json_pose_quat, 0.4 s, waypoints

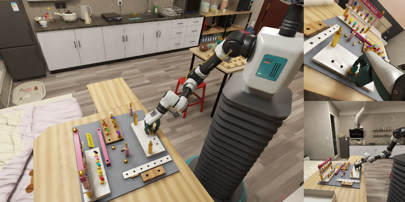R 375 -408 47, 4 2 -100, 85 -53 3, 18, tips 16 24 124, 16 69 125, 7 44 66, -10 42 58, -21 40 53. Base. Camera 949 -52 801, -66 -42 -62, -57 82 5
{"arm": {"position": [0.375, -0.408, 0.047], "rotation": [0.003, 0.874, 0.486, 0.022], "gripper": 0.018, "thumb": [0.016, 0.024, 0.124], "index": [0.016, 0.069, 0.125], "middle": [0.007, 0.044, 0.066], "ring": [-0.010, 0.042, 0.058], "little": [-0.021, 0.040, 0.053]}, "base": [0.000, 0.000, 0.000]}

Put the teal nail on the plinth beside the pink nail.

{"arm": {"position": [0.376, -0.408, 0.062], "thumb": [0.015, 0.024, 0.125], "index": [0.015, 0.070, 0.125], "middle": [0.007, 0.044, 0.074], "ring": [-0.010, 0.041, 0.065], "little": [-0.022, 0.040, 0.057]}}
